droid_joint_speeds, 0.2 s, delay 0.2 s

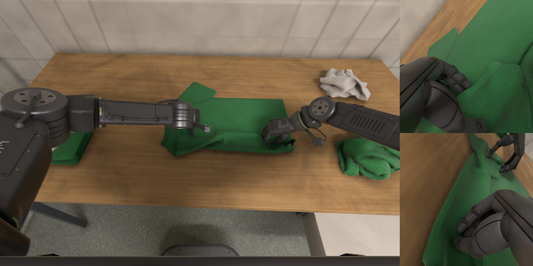R joints 66 59 -93 87 116 -46 -70, 488 -252 815, 0 0 -100, 20 98 0, 6, tips 13 30 104, 18 48 105, 4 49 105, -11 49 102, -23 51 92. L joints 76 22 -108 90 36 -53 79, 553 20 818, 0 0 -100, -97 24 0, 47, tips 12 -10 104, 18 -68 105, 3 -70 105, -11 -68 102, -23 -69 92. Torso joints 735. Base. Head 0 55. Camera 126 -1 1395, 57 0 -82, 0 -100 0

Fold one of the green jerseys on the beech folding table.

[0.00, 0.00, 0.00, 0.00, 0.00, 0.00, 0.00, 0.91, 0.000, 0.000, 0.000, 0.000, 0.000, 0.000, 0.000, 0.000, 0.000, 0.000, 0.000, 0.000, 0.000, 0.000, 0.000, -0.01, 0.01, 0.00, 0.04, -0.03, -0.03, 0.02, 0.59, 0.001, -0.015, 0.000, 0.000, 0.015, 0.000, 0.000, 0.015, 0.000, 0.000, 0.013, 0.000, 0.000, 0.016, -0.001, 0.000, 0.000, 0.000, 0.00, 0.00, 0.00]
